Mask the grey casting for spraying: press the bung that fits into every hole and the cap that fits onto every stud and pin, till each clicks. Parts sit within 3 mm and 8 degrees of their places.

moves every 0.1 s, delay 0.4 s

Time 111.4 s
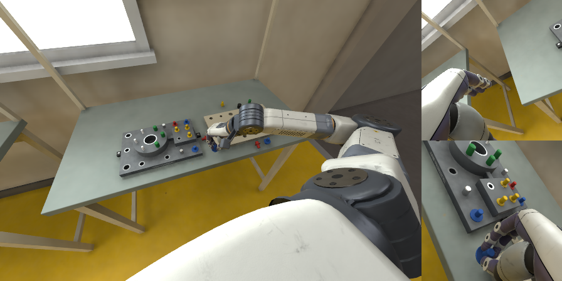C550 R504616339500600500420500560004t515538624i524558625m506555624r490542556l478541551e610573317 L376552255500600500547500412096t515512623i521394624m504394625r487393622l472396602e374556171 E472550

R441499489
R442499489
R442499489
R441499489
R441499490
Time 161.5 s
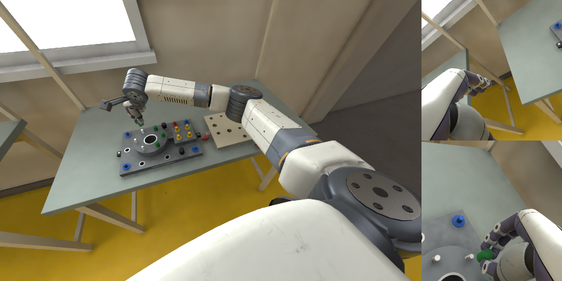C549 R426603364500600500426500567007t515534624i525557626m507553625r490543556l478542551e527566343 L376552255500600500547500412096t515512623i521394624m504394625r487393622l472396602e374556171 E472550

R500501500t504517495i497487495m499496499
R500507501t504519493i496486494m499495497
R500513502t504520493i496485494m499494497e500504499
R500514502t504520493i496484494e500504499
R500511501m500495499e500502500
R500508500
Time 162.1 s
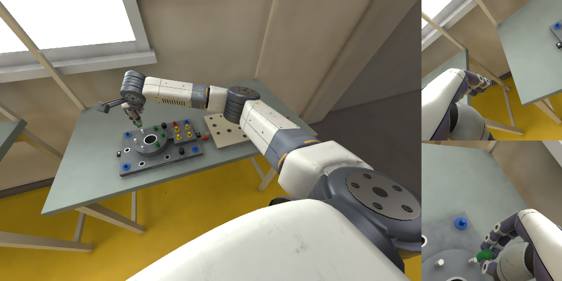C549 R424604364500600500426500567007t515534624i525557626m506553625r490543556l478542551e525566342 L376552255500600500547500412096t515512623i521394624m504394625r487393622l472396602e374556171 E472550

R500507500
R501511500
R501516499
R501518500
R500517500
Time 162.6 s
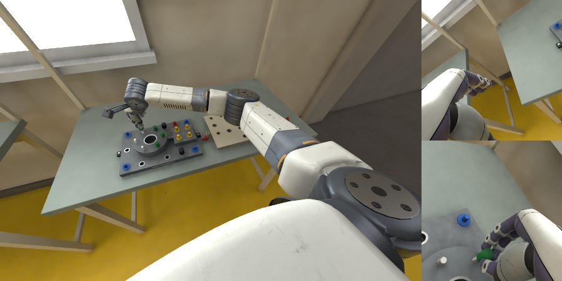C549 R424610364500600500426500567006t515534624i524558626m506552625r490543556l478542551e526568342 L376552255500600500547500412096t515512623i521394624m504394625r487393622l472396602e374556171 E472550

R500512499
Rt503520493i497483493m500498499
hold
hold
hold
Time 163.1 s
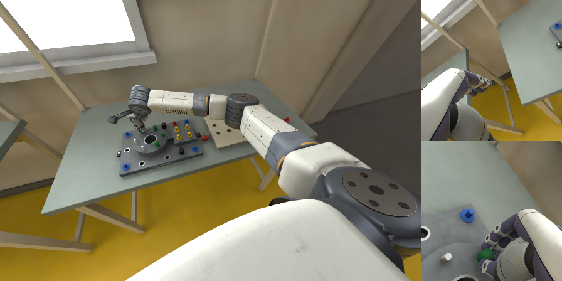C549 R424615365499600501426499567005t515534624i524558626m506551625r490543556l478542551e526571341 L376552255500600500547500412096t515512623i521394624m504394625r487393622l472396602e374556171 E472550

R500505499t502510497i498491497m500499500
R500502499t501500500i499500500m500500501
R500501499t500498500i500502500m500502500
R500499499t500496500i500504500m500504500
R500493499t500490500i500510499m500516500r500499502l500499501
R502486501t501488500i499514499m500521500r500497503l501497503
